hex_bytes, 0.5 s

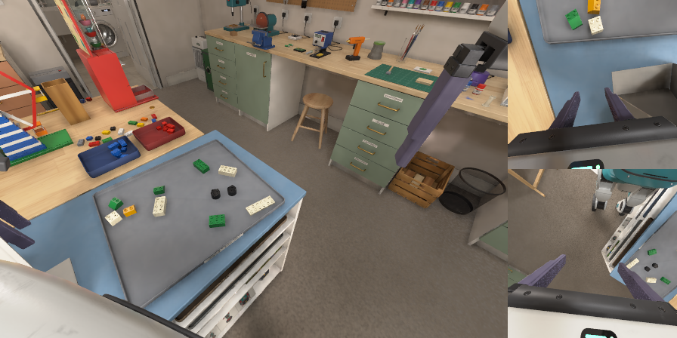R 269 181 183, 0 100 0, -94 0 34, 128. L -579 473 245, -1 100 0, 69 0 -72, 61. Base. Head 20 45. Camera 1368, 0 71 71, 100 0 0

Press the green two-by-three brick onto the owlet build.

800800800800800800000D8696B8617EC7FC6F1868800800800800800
